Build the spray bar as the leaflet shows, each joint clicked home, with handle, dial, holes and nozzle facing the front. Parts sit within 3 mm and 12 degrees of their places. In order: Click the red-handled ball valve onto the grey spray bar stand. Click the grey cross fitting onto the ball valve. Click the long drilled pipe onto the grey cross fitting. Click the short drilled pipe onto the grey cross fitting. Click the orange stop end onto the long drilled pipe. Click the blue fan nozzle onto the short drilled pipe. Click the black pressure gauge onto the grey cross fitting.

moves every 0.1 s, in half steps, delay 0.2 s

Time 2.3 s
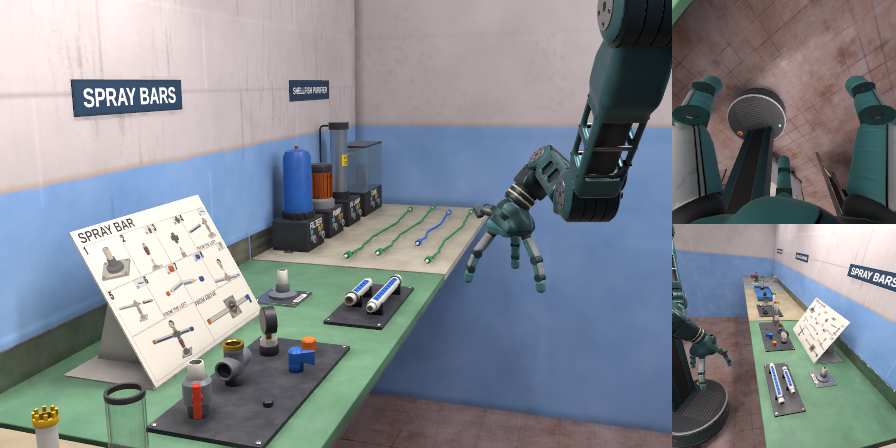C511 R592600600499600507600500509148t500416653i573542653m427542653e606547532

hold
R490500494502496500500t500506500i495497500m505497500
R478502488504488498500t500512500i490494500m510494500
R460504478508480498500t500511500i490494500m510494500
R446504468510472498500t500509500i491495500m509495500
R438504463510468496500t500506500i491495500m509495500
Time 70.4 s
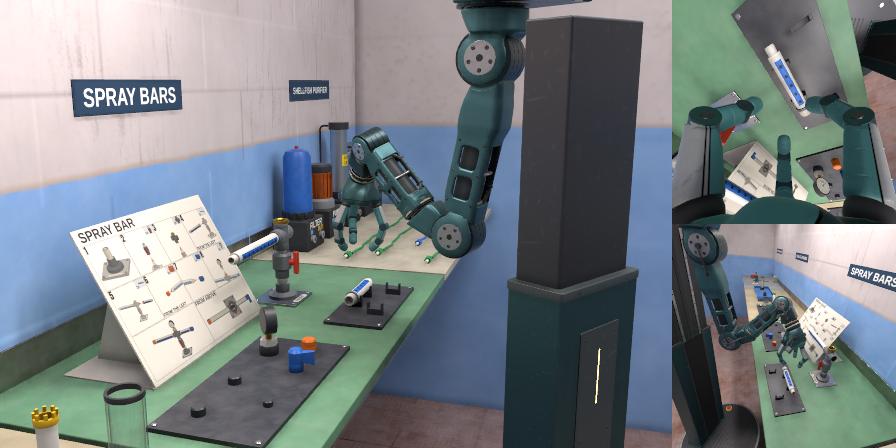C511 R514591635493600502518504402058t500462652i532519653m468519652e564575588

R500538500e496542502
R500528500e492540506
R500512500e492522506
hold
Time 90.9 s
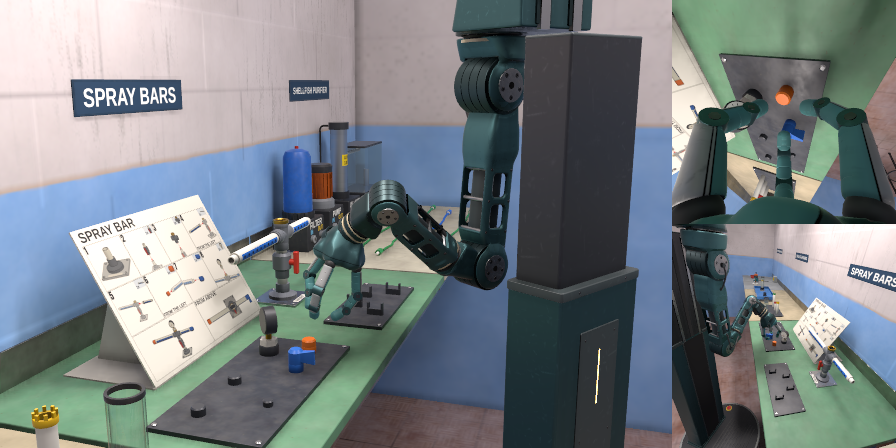C511 R494605559467594494562517423043t500470653i526515652m474515653e572588578

R486538498
R486536498
R488530498
R490526498
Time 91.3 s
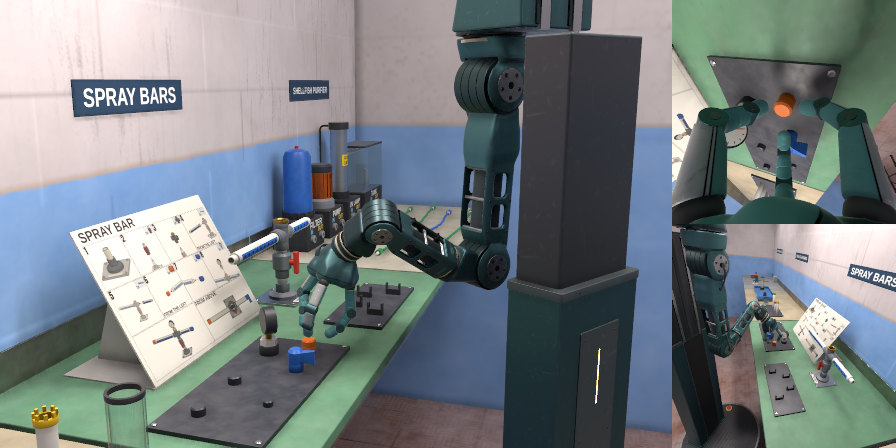C511 R491613558467594494562517423043t500470653i526515652m474515653e574588579

R496516498
hold
R500500500
Rt500501500m501500500
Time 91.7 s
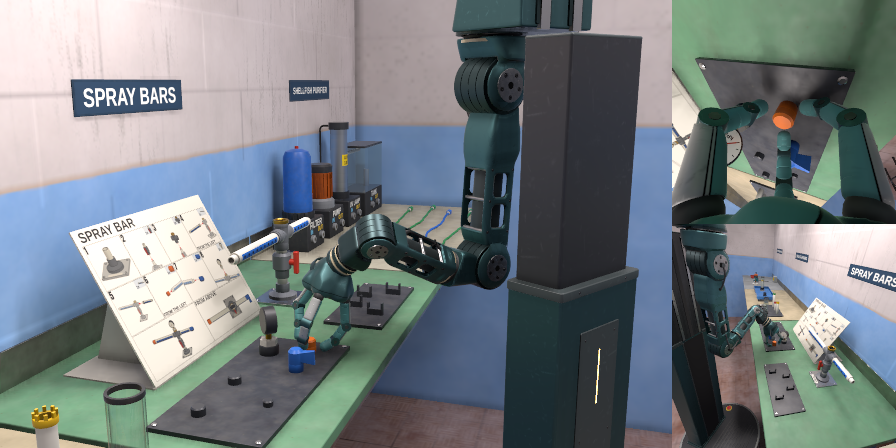C511 R489619558467594494562517423043t500470653i526515652m474515653e574588579

Rt500505498i495497498m505497498
Rt500503500i498499500m502499500
Rt500504500i497498500m504498500
Rt500503501i498499501
Rt500504500i497498500m504498500
Rt500505500i496498500m504498500
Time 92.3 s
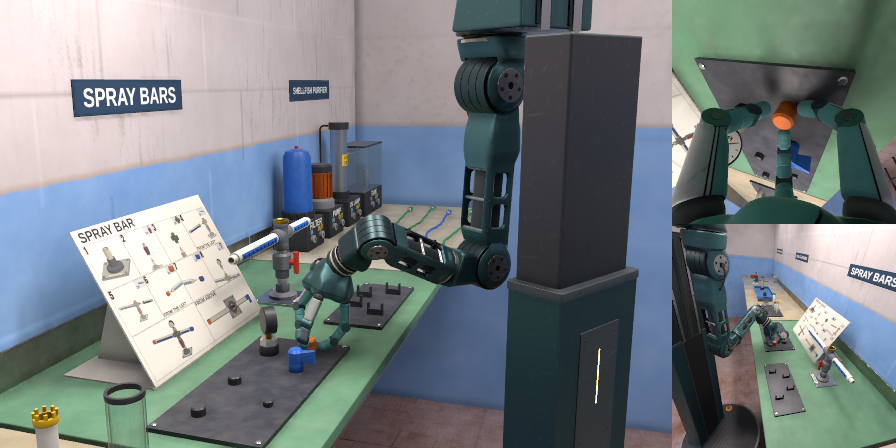C511 R489619558467594494562517423037t500474652i523514652m477513652e574588579

Rt500505500i496498500m504498500
Rt500505500i496498500m504498500
Rt500502500i496498500m504498500
Rt500507496i491495495m510494495
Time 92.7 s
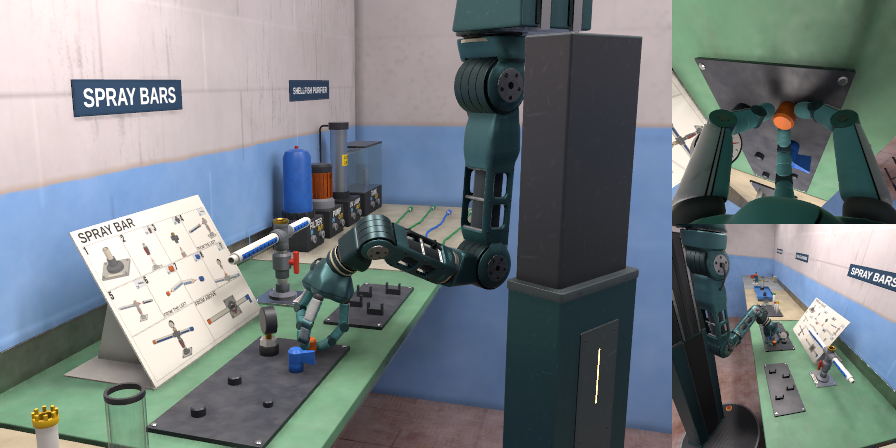C511 R489619558467594494562517423027t500479652i520511652m481511652e574588579

Rt500519490i477487486m524486485
Rt500529482i466480473m534480472
Rt500529481i465480472m535480471
Rt500529482i466481473
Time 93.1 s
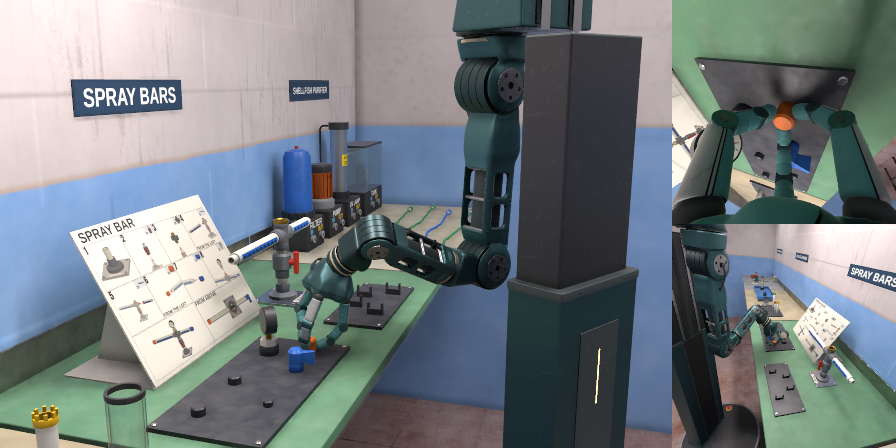C511 R489619558467594494562517423021t500482652i517510651m483510652e574588579

Rm534480473
Rt500528483
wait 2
R500478500
R500456500
R500442504506500498500
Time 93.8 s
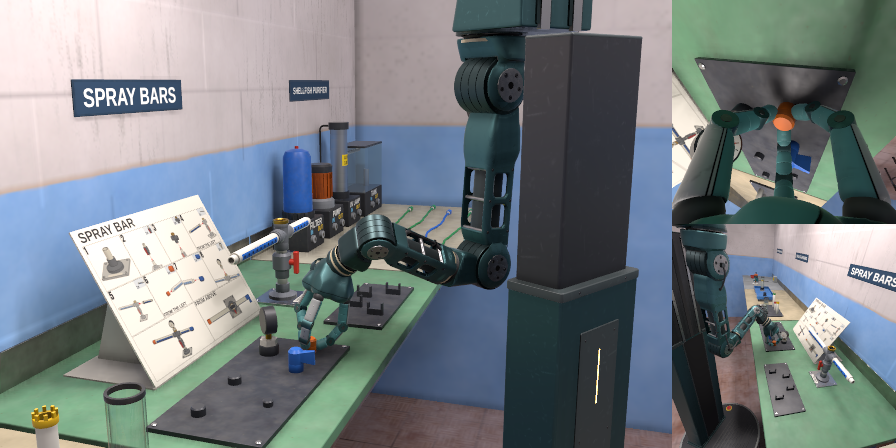C511 R489619558467594494562517423020t500482651i516509651m484509651e574588579

R500442508516502494500
R496446512524502490500
R492452512530502488500
R484452512534504486500
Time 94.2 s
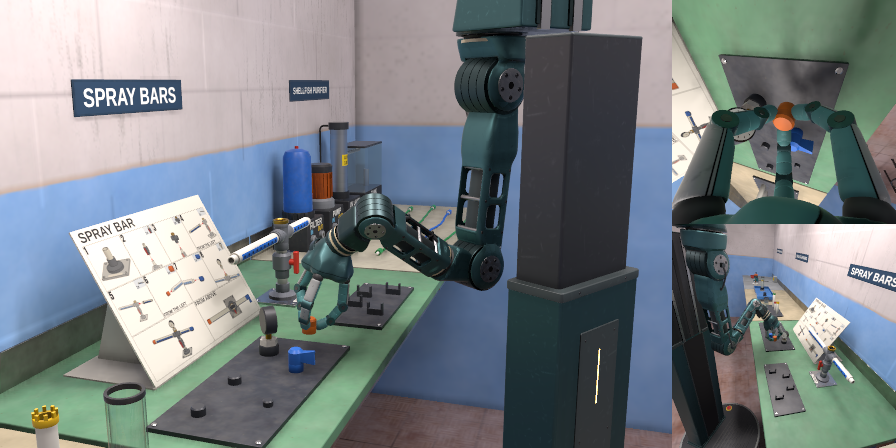C511 R489608559468595499562520424020t500482651i516509651m484509651e568588576

R476450510536504486500
R468450508536504488500
R464452506536504488500
R460452504534504486500
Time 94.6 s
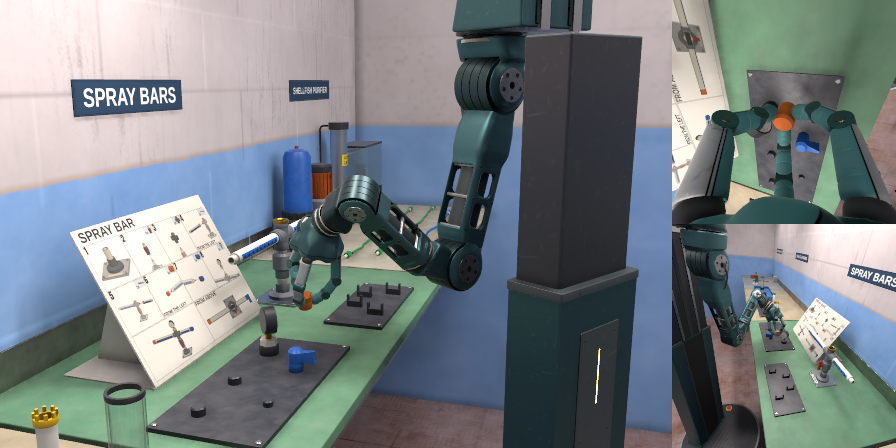C511 R486597562478595522563531429020t500482651i516509651m484509651e556585567

R458452504534502486500
R456452506534502488500
R454456506534502488500
R454456506534504488500
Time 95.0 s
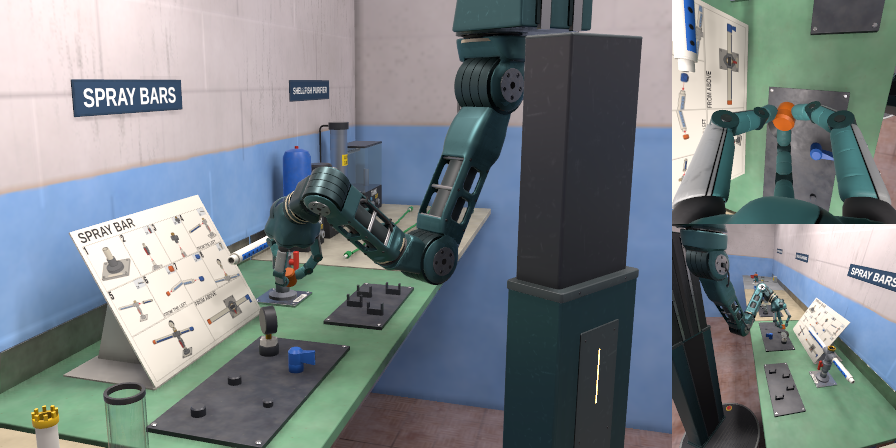C511 R478586564488588547565542437020t500482651i516509651m484509651e543579557

R454456506536504488500
R452458506536502488500
R452460506534502486500
R452458508534502486500
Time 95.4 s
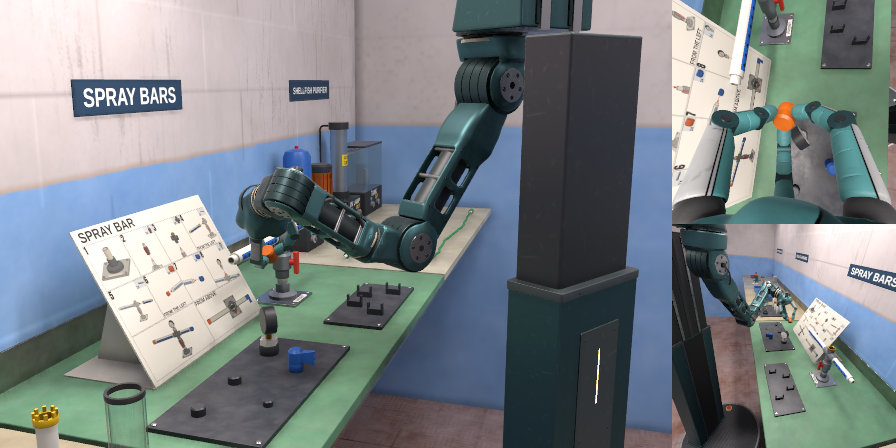C511 R469576566498573568568551447020t500482651i516509651m484509651e532570551

R454458510534500488500
R456460510534500488500
R456460508534500488500
R458460510534500488500
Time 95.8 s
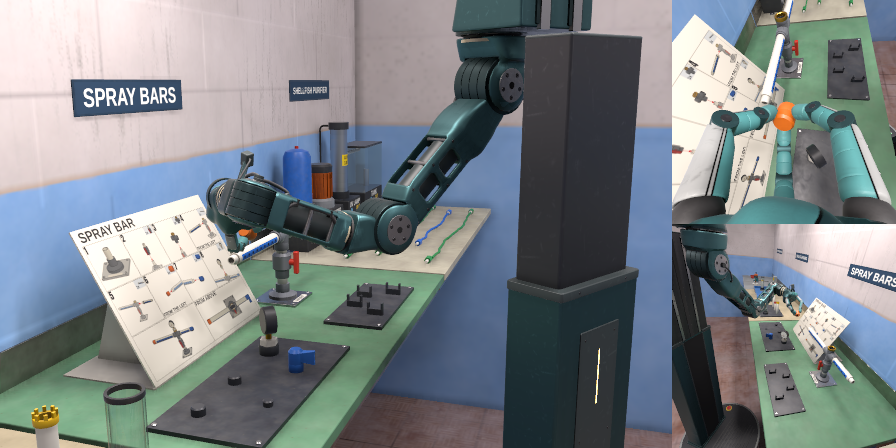C511 R459567568506553585573556460020t500482651i516510651m484509651e522561546

R460460510534500488500m534479472
R462462512532500488500
R466466510530498490500
R476474510522498492500
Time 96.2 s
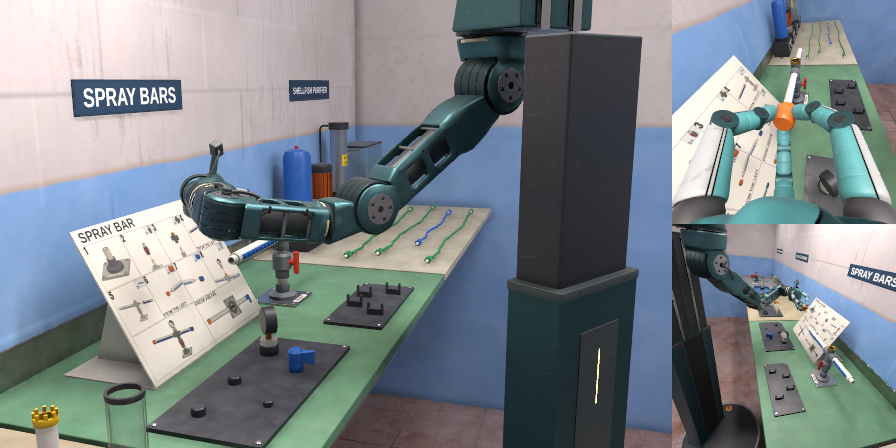C511 R450557571511528595578557474020t500482651i516510651m484509651e514551544

R484480508516498494500
R492490504
hold
hold
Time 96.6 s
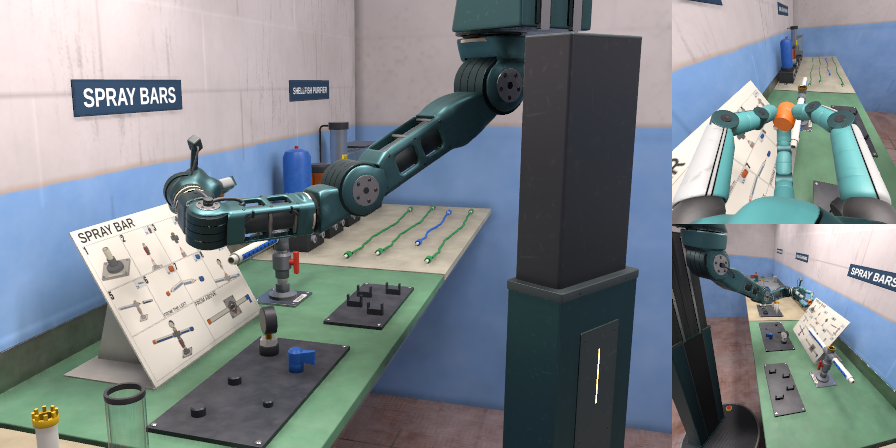C511 R444550573511510599582555485020t500482651i516510651m484509651e509544544

hold
R500506500e498504498
R500518500e498516498
R500532500e498530500
R500544500e498536498
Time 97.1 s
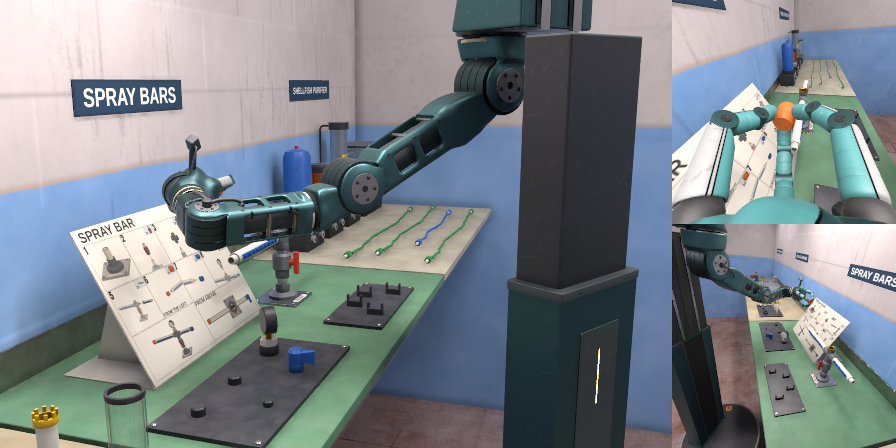C511 R443550573511509599582555486020t500482651i516510651m484509651e509544544

R500552500e496532498
R500544500e498534498
R500538500e498536500
R500538500e498536500
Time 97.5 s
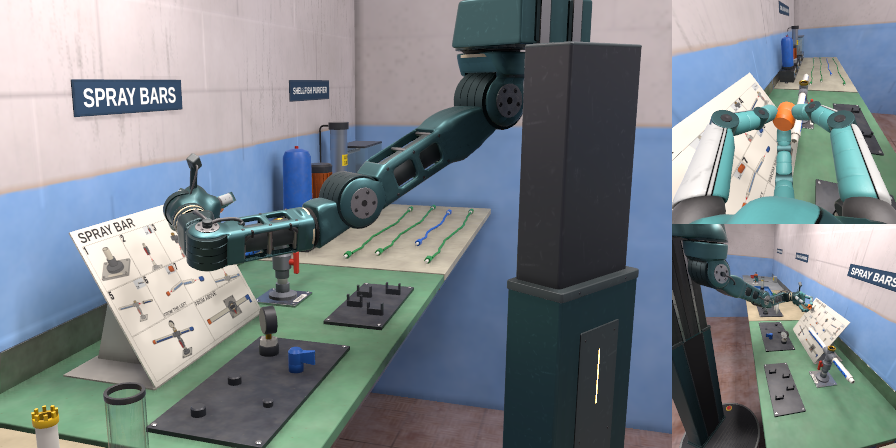C511 R444560573511509599582555486020t500482651i516510651m484509651e509551544

R500538500e500538500
R500536500e500540500
R500536500e500540500
R500538500m534479472e500540500
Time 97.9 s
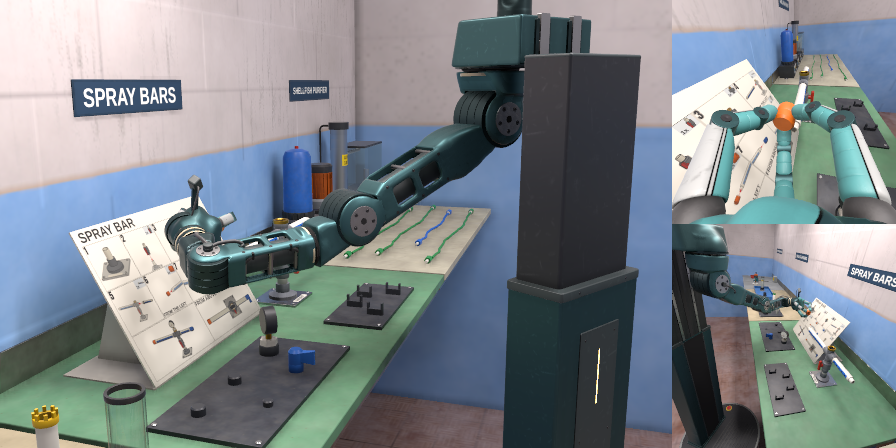C511 R443568573511509599582555486020t500482651i516510651m484509651e509559544

R500538500m534479472e500540500
R500540500m534479472e500540500
R500538500m534479472e500540500
R500538500m534479472e500540500
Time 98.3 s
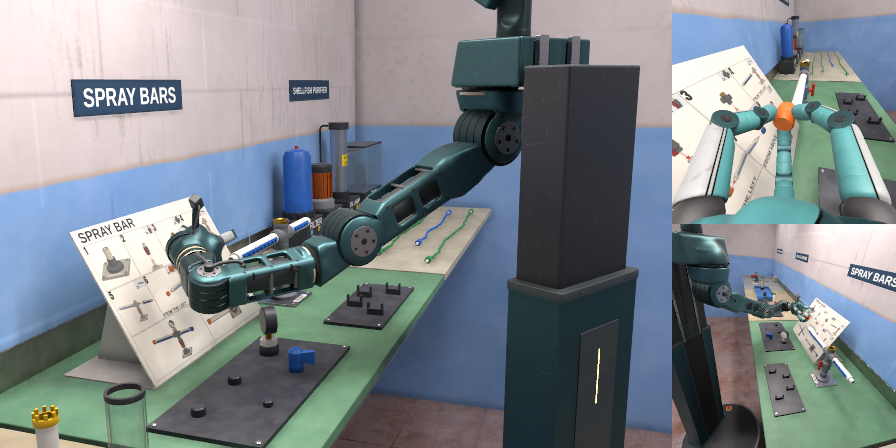C511 R443577573511509599582555486020t500482651i516510651m484509651e509567544

R500538500m534479472e500542500
R500532500m534479472e502546502
R500518500m534479472e502538502
Rm534479472e502518502
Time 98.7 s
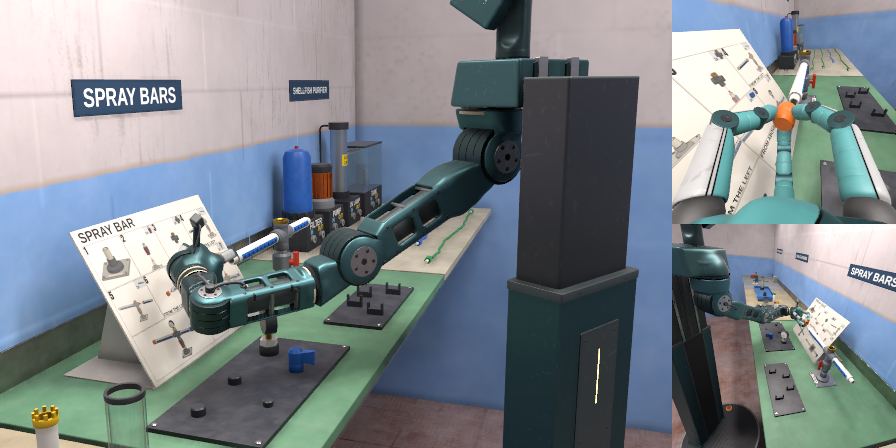C511 R443585573511509599582555486020t500482651i516510651m484509651e509576544

Rm534479472
Rm534479472
Rm534479472
Rm534479472
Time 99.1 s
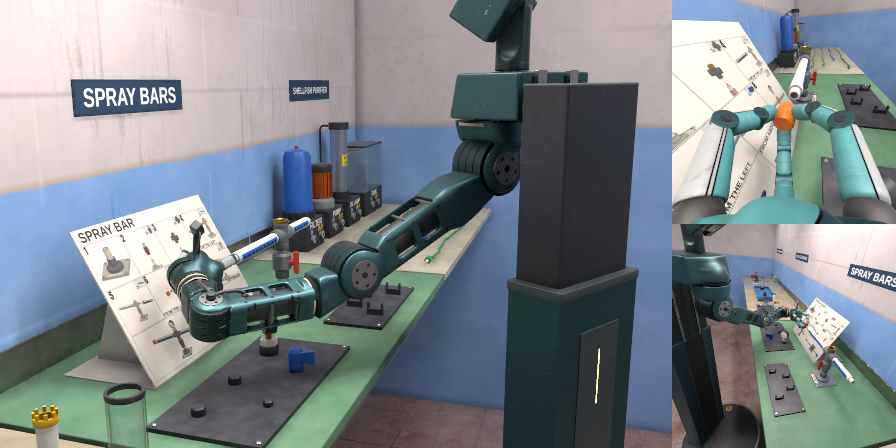C511 R443587573511510599582555486020t500482651i516510651m484509651e509581544

R502502506m534479472
R506502518m534479472
R510502526m534479472
R510500528502500498500m534478472
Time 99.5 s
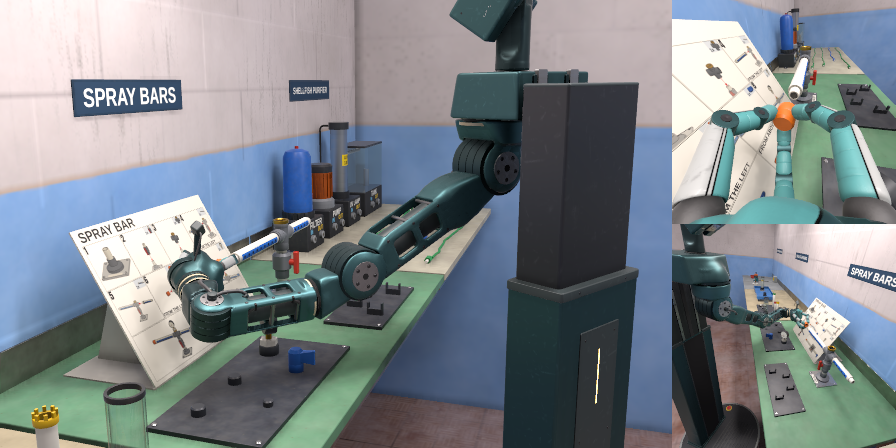C511 R444587574511510599582555486020t500482651i516510651m484509651e509582544

R510500524m534478472
Rm534478472
Rm534478471
Rm534478471
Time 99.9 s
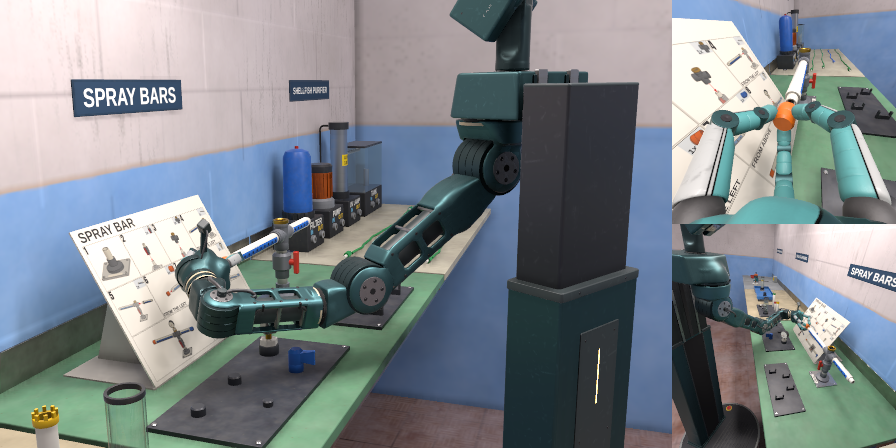C511 R446588579511509599583554486020t500482651i516510651m484509651e513590548

R500500500m534478472
R502500504500500502500m534478472
R506500512500498504500m534478471
R508500518502498504500m534478471
